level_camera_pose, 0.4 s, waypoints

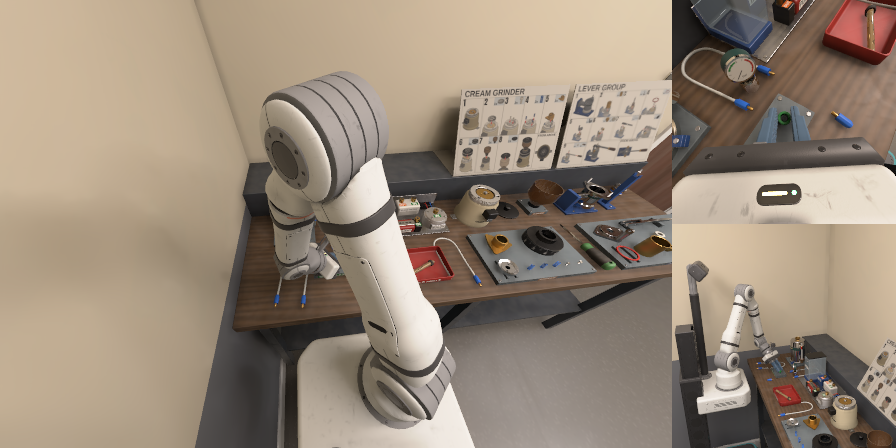R 12 614 395, 53 71 47, 67 0 -74, 19. Camera 657, 0 75 67, 100 0 0
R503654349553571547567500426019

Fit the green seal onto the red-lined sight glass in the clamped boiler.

R502648350551571549570500428011
